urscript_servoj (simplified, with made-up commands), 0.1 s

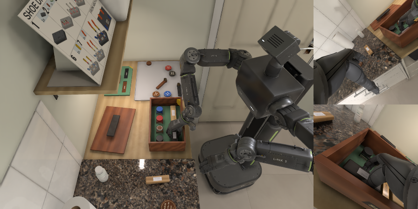R joints 103 13 -121 100 58 -64 120, 543 10 39, 3 15 -99, 96 -27 -1, 29, tips 13 17 104, 20 59 105, 5 59 105, -8 35 47, -18 35 43. L joints -16 117 17 124 91 -43 36, 468 285 191, 0 0 -100, -97 25 0, 81, tips 13 10 103, 18 -89 104, 3 -90 105, -11 -90 102, -24 -88 86. Torso joints 735. Base. Camera 780 581 1088, -15 -61 -78, -96 28 -3
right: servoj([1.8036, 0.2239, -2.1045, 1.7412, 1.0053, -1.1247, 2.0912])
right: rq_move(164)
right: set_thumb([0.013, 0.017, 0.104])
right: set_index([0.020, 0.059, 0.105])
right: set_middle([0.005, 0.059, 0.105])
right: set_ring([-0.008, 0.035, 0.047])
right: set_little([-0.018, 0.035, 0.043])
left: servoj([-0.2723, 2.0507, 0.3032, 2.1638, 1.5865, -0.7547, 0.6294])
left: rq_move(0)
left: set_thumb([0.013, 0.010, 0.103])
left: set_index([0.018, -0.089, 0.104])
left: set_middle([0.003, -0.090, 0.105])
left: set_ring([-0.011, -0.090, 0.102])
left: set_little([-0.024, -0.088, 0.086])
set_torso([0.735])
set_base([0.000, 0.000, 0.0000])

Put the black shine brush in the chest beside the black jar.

right: servoj([1.8027, 0.2251, -2.1051, 1.7444, 1.0036, -1.1258, 2.0941])
right: rq_move(211)
right: set_thumb([0.014, 0.028, 0.102])
right: set_index([0.019, 0.054, 0.104])
right: set_middle([0.005, 0.053, 0.103])
right: set_little([-0.018, 0.035, 0.042])
left: servoj([-0.2736, 2.0524, 0.3044, 2.1636, 1.5867, -0.7543, 0.6305])
